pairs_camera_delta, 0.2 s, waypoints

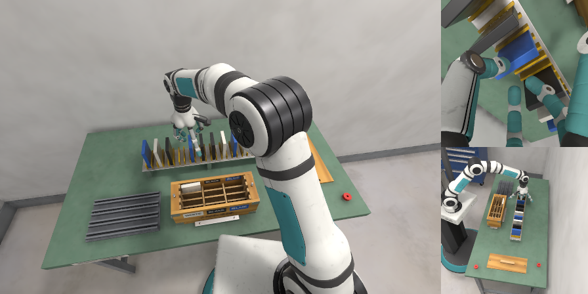R -132 -46 812, 0 61 79, -99 13 -9, 29, tips 0 -22 147, 109 -35 132, 13 18 147, -13 18 147, -107 -35 135. Base. Camera 826, 0 -62 -79

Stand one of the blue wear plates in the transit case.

position x=+0 y=+9 z=+11 rotation rx=-0.1 ry=-0.4 rz=+0.3 thumb thumb_x=+0 thumb_y=+0 thumb_z=+0 index index_x=+4 index_y=-1 index_z=-4 middle middle_x=+0 middle_y=+0 middle_z=+0 ring ring_x=+0 ring_y=-1 ring_z=+0 little little_x=-3 little_y=-1 little_z=-3 | base forward=+0 left=+0 turn_left=+0.0
